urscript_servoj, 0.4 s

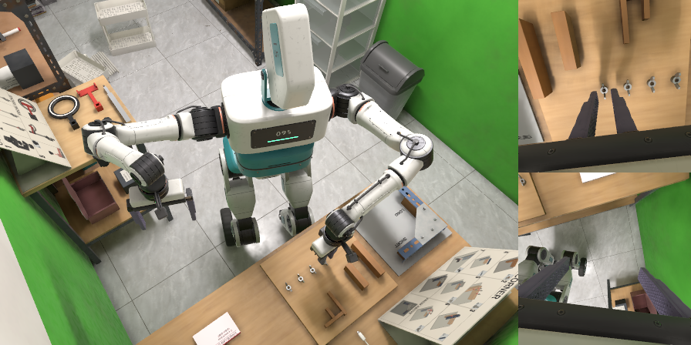R joints 147 70 -113 104 -63 115 -143, 349 -380 296, 0 0 -100, 0 -100 0, 128. L joints 106 21 -110 92 104 -75 90, 471 75 62, 0 0 -100, 39 -92 0, 24. Torso joints 276. Base. Camera 880 -246 1312, -52 12 -84, 22 98 1
servoj([2.5651, 1.2206, -1.9717, 1.8235, -1.1049, 2.0086, -2.5012]) # right
rq_move(0) # right
servoj([1.8416, 0.3682, -1.9270, 1.6094, 1.8187, -1.3117, 1.5666]) # left
rq_move(206) # left
set_torso([0.276])
set_base([0.000, 0.000, 0.0000])

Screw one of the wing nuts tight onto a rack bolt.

servoj([1.8037, 0.3676, -1.9438, 1.6088, 1.7836, -1.2807, 1.5715]) # left
set_base([0.000, 0.000, 0.0004])
